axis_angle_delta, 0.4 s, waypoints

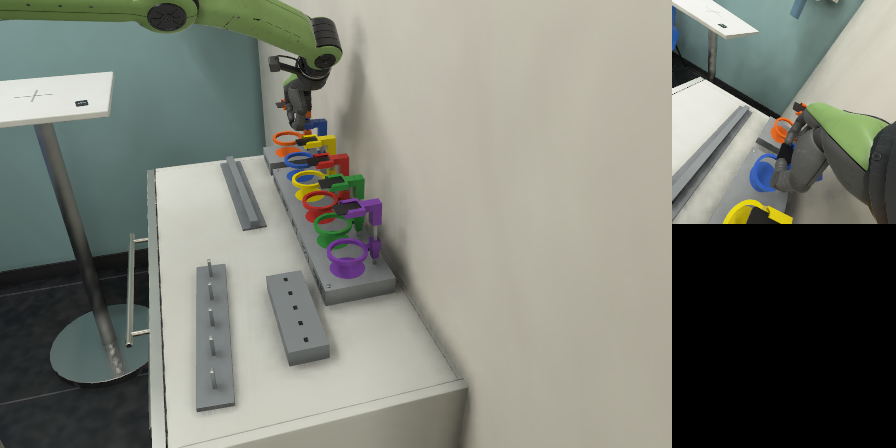R 268 -727 147, 0 9 -100, 100 -1 0, 14, tips 18 25 107, 17 66 108, 7 43 65, -10 41 57. Base. Camera -786 -499 602, 80 -24 -54, -29 -96 0

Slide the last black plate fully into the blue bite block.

position: 0.0 0.3 -0.1; rotation: 0.99 0.06 -0.11 1.3; gripper: 0.0; thumb: 0.0 1.1 -0.5; index: 0.1 -1.0 -0.5; middle: 0.0 0.1 -0.2; ring: 0.0 0.1 -0.1
base: 0.0 0.0 0.0
